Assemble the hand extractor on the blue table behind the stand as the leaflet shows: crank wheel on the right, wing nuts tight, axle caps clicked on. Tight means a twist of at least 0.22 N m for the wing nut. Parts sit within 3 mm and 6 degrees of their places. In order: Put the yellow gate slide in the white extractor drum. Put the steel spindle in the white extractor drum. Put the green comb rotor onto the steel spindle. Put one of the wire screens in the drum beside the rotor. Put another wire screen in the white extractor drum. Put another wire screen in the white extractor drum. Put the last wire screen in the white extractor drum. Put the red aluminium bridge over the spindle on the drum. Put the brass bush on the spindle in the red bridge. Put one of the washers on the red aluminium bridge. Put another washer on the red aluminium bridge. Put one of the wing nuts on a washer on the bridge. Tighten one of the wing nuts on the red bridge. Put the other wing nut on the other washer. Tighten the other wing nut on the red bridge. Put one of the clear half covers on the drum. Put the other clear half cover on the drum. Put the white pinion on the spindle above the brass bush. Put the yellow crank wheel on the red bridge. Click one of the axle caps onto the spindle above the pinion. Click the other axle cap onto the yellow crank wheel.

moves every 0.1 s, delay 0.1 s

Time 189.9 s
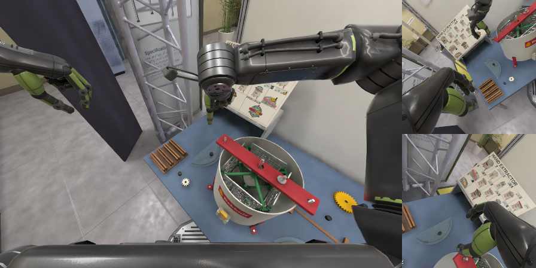C550 R510576336500600501526499597063t515508624i524586626m507586626r490540566l479539559e580522304 L425551316500600500423500436014t515468624i523438625m506438625r490460566l478461560e368544253

hold
hold
Rt500498500i499503500m499493498
Rt500491501i496510501m498477488
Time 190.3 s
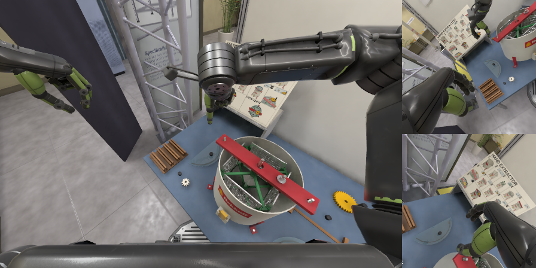C550 R510576336500600501526500597063t515508624i524586626m507585626r490540566l479539559e580522304 L425551316500600500423500436014t515468624i523438625m506438625r490460566l478461560e368544253

Rt500485500i494516499m499462467
Rt500484498i493515497m500468460
Rt500489498m501484468
Ri497504499
